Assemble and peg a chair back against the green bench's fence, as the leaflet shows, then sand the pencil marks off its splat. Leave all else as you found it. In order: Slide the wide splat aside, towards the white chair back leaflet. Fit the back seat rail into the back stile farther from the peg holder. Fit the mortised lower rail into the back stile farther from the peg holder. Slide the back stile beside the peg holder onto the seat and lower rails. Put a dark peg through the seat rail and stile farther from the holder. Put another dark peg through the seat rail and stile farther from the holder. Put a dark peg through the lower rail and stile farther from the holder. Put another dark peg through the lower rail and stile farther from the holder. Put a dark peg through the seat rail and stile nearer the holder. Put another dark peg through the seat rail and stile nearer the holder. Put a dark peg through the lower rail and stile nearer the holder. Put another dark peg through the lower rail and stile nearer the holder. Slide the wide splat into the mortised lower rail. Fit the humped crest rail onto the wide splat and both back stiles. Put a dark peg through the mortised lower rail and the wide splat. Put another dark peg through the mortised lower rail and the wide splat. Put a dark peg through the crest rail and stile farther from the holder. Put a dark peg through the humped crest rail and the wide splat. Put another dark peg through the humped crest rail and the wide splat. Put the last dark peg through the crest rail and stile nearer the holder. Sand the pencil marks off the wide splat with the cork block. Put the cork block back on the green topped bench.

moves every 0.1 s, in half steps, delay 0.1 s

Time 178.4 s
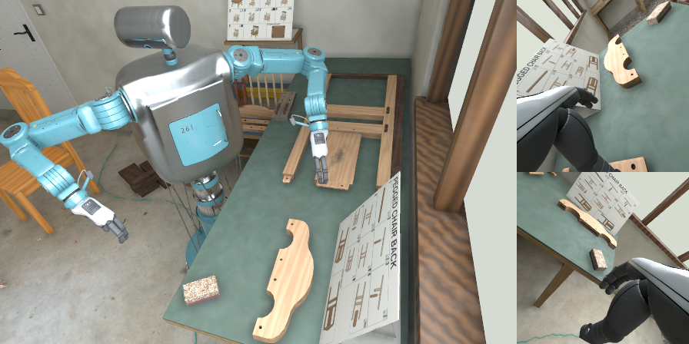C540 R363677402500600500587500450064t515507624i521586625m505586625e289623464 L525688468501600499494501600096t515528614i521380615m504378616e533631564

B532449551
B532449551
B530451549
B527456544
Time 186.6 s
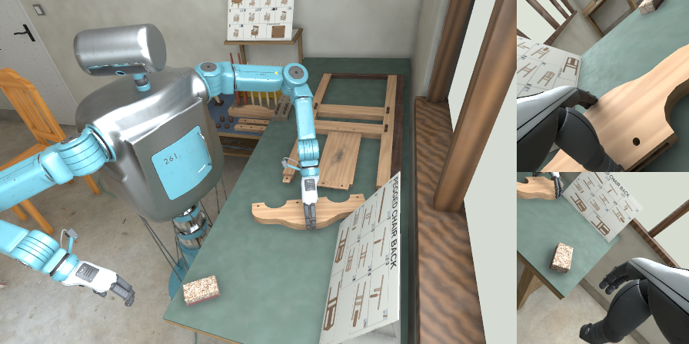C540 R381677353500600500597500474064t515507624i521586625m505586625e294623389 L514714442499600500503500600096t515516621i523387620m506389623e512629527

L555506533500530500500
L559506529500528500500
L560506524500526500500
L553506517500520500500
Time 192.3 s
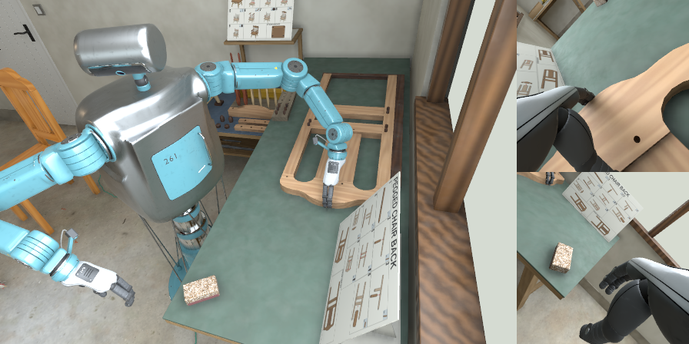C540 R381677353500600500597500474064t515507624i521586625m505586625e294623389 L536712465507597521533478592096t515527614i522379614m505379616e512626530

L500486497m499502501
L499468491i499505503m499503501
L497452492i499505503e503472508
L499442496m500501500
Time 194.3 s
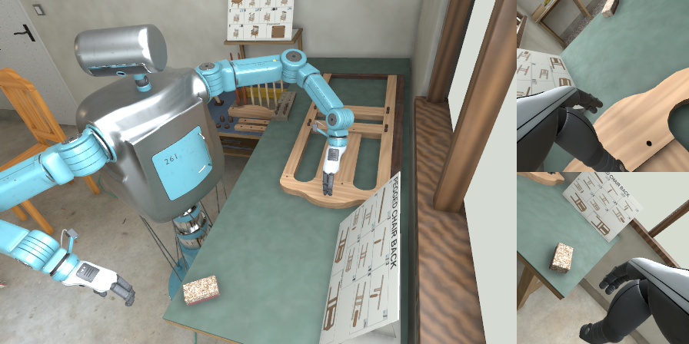C540 R381677353500600500597500474064t515507624i521586625m505586625e294623389 L536697463507597522532477592096t516514622i524392623m506392625e512619533

hold
L497500517500496500500t499495501i500506501m500506500
L489500547499488498500t499489501i500511501m500512500
L480500580496478498500t499488501i500512501m500513500
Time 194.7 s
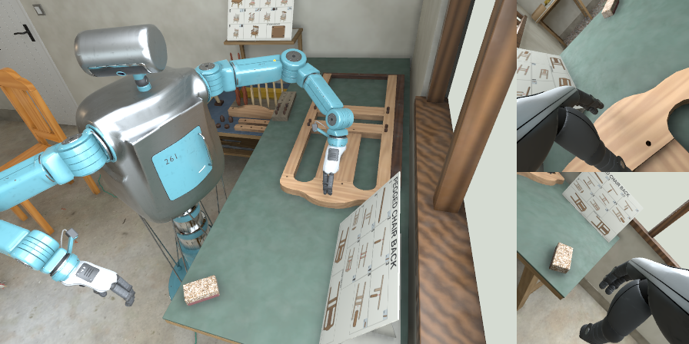C540 R381677353500600500597500474064t515507624i521586625m505586625e294623390 L536697465507597522531477592096t516511623i524395625m506395625e512619534

L474500606494470499500t500487500i500512500m500513500
L473500622494466499500t500488500i500512500m500512500
L472500627496464498500t500488500i500511500m500512500
L470500628496464498500t500486500i500512500m500512500
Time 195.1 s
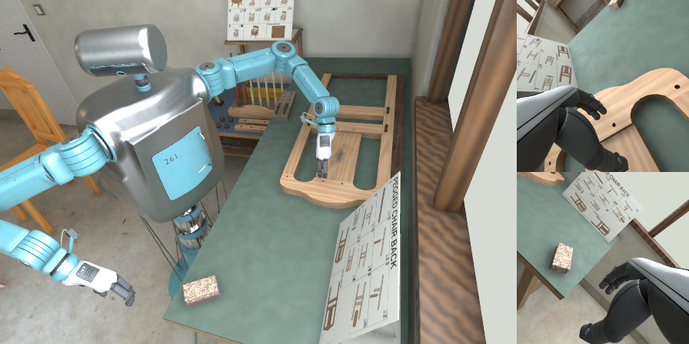C540 R381677353500600500597500474064t515507624i521586625m505586625e294624390 L531697485505598520512480597070t515496624i524411625m506411625e502618556

L468500629496464498500t500488500i500512500m500512500
L468500629494464499500t500490500i500512500m500512500e390492587
L470500628495464496500t500491500i500512500m500512500e384496571
L470502628496464498500t500491500i500506500m500510500e383492560
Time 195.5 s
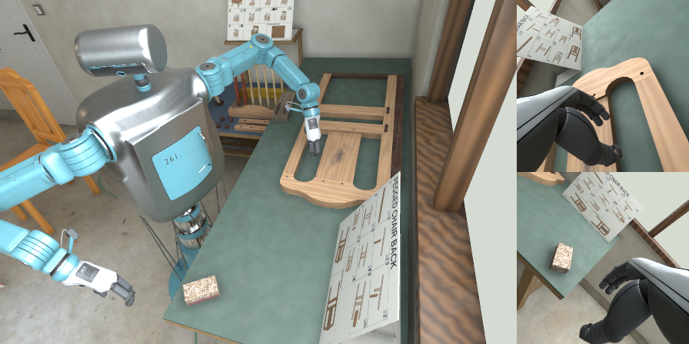C540 R381677353500600500597500474064t515507624i521586625m505586625e294624390 L524697513502599517485484598041t515482624i524426626m506426625e480615578

L470502631496464498500t500491500i500506500m500505500e383496545
L468500629494464499500t500497500i500504500m500503500
L468502629496464498500t500497500
L473498629496464498500t500494498i500504499m500505499
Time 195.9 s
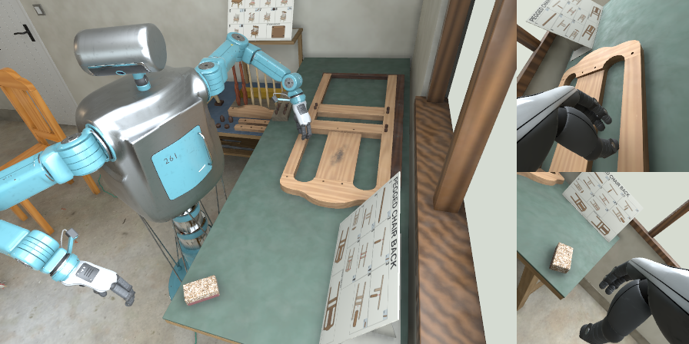C540 R381677353500600500597500474064t515507624i521586625m505586625e294623389 L518697540500599513459488591023t515473625i524434626m506435625e455615588

L471500630496464498500t500498500i500501500m500501500
L468500629496464498500
L468502629496464498500
L470502628495464496500i500499500
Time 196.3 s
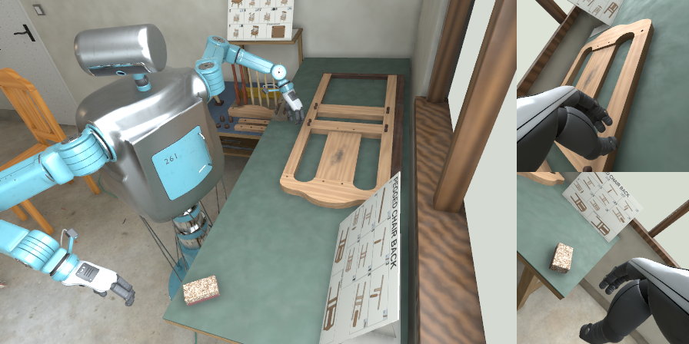C540 R381677353500600500597500474064t515507624i521586625m505586625e294623390 L512697568499600509437492577018t515470624i524436625m506437625e435616590

L470500628496464498500m500499500e465510495
L468500629496464498500e478508496
L468500629496464498500
L469500627496464498500
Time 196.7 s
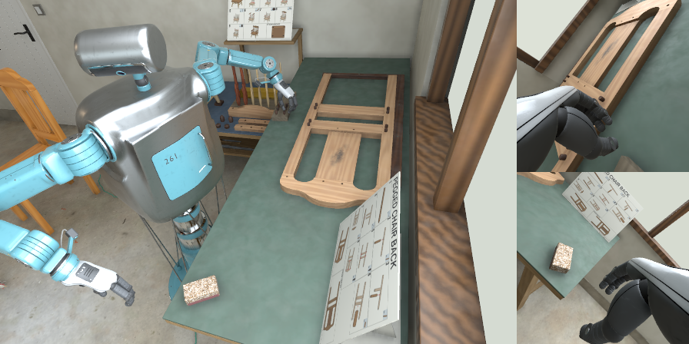C540 R381677353500600500597500474064t515507624i521586625m505586625e294623390 L505697595499600504418496558020t515471625i524436625m506436625e426620589

L471500623496466498500
L475510603496470498500
L484526572499480498500
L491530540500488500500
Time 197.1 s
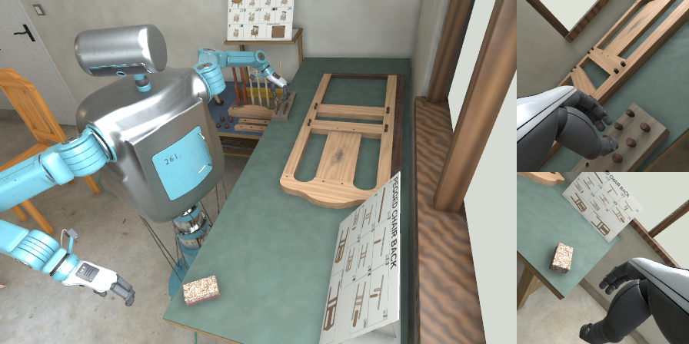C540 R381677353500600500597500474064t515507624i521586625m505586625e294624390 L499697620500600500407500536020t515471625i524436625m506436625e428626588

L497518517
hold
L502500499503500500500
hold
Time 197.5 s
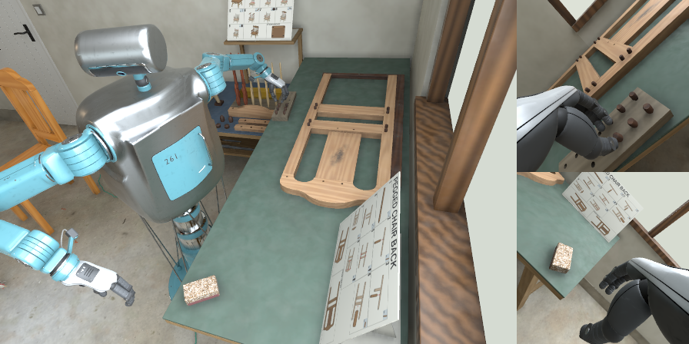C540 R381677353500600500597500474064t515507624i521586625m505586625e294624390 L498701626500600499405500531020t515471625i524436625m506436625e431630588

hold
L499510498
L499520498
L497526500
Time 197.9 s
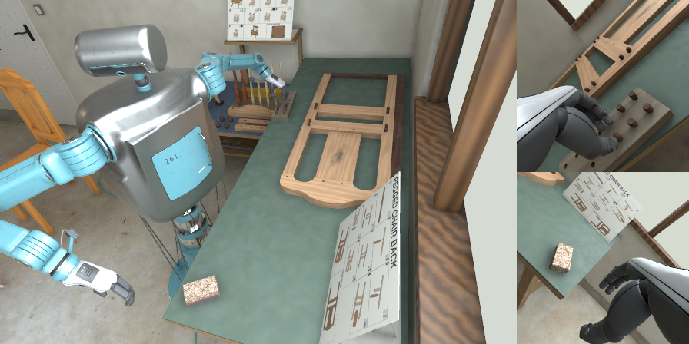C540 R381677353500600500597500474064t515507624i521586625m505586625e294624389 L498702625500600500405500531020t515471625i524436625m506436625e430630588

L497524500t500497500i500503500m500502500
L499514498t500494500i500505500m500505500
Li500505500
Lt500495500i500506500m500505500
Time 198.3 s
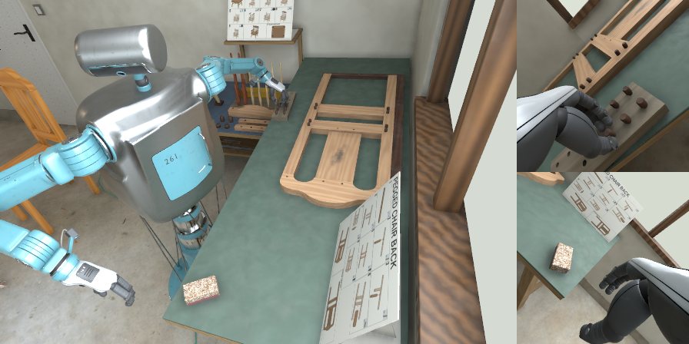C540 R381677353500600500597500474064t515507624i521586625m505586625e294624389 L498707625500600500405500531016t515469625i524438626m506437625e431633587

Lt500495500i500506500m500505500
Lt500495500i500506500m500505500
Lt500500499i500501500m500505500
Lt501494498i499503499m500502499
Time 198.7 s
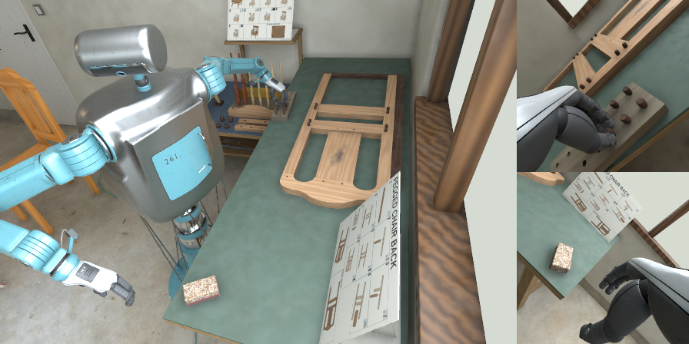C540 R381677353500600500597500474064t515507624i521586625m505586625e294624389 L498707625500600500405500531007t515464625i524443626m506443626e431633587

L500502500t501487495i498505497m500504497
Lt501484495i498507497
L500498500t501488496i499506498
L500480500
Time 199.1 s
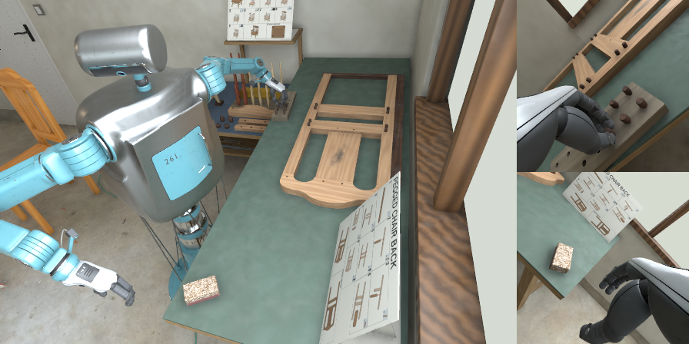C540 R381677353500600500597500474064t515507624i521586625m505586625e294624389 L498707625500600500405500531005t515463624i524444625m507443625e431633587

L500460500e486468505
L502442499m499505498e484458509
L510438490i498507497e489456508
L542454463t502489496e500460507
